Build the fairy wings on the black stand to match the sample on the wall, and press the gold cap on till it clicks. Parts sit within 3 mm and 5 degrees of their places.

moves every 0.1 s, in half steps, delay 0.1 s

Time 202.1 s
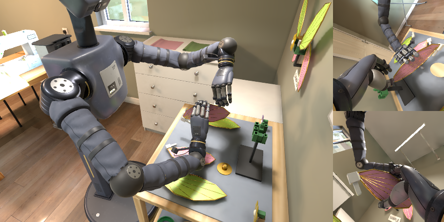C537 R533630420546504589476404517086t515495624i521597625m504595625r487597621l473592608e464616330 L550608412523594475559507580019t515470624i521436626m504436626r488435622l473434610e521601500

L500496500
hold
L498500500
hold
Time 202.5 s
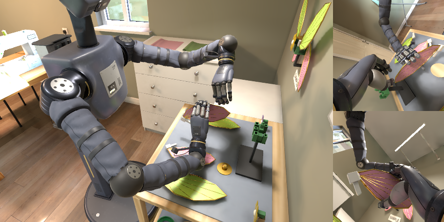C537 R533630421546504589476404517087t515495624i521597625m504595625r487597622l473592608e464616330 L550608412523594475560507580019t515470624i521436626m504436626r488435622l473434610e521601500

L500500502t500504500i500496500m500496500r500497500l500496500
L503492505t500512500i500488500m500488500r500490500l500489500
L505484511t500520500i500480500m501482500r500486500l499480500
R501498498500502502500t501511501i500494501r500497500l499500500 L508474525t500524500i500476500m501477500r500480501l499477498
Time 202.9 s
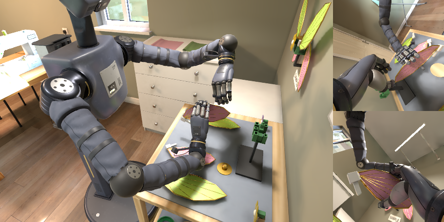C537 R533630420546504589476404517087t515495624i521597625m504595625r487597622l473592608e464616330 L551606413523594475560507580043t515482624i521424626m504424626r488426622l472421610e521600500

R504496493502504501500 L510470541t500526500i500475500m500478501r500474500l500478494
R511492479509508502500 L509474560t501520499i500482499m500477499r500478500l501486494e496482542
R519486462514514505500 L506488573t501513498i500490498r500486499l501492496
R529478443520524507500t498510502r501496501 L503508578502498501500i500495498m500492499r500492499l499493497
